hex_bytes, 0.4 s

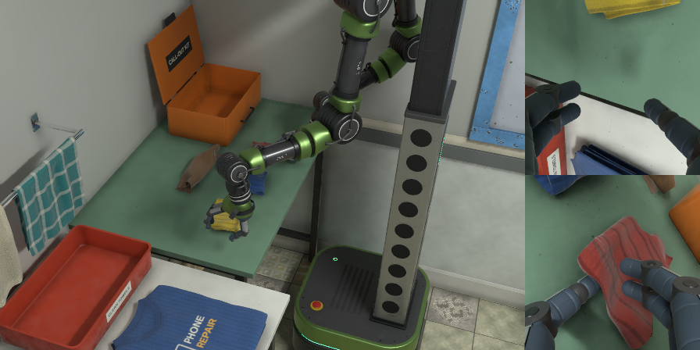R 83 1370 1940, -76 64 9, -40 -59 70, 15, tips 0 -17 145, 12 15 147, -12 16 146. L -107 1308 1460, -43 89 16, 84 46 -30, 59, tips 0 38 145, 12 -37 147, -12 -38 147. Base. Camera 1401, 1 60 80, 100 -1 0

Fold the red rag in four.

81E7D579388E7A884BBE280078E80880087480280086D802800800800800800800880800800800800800800800800800800800800
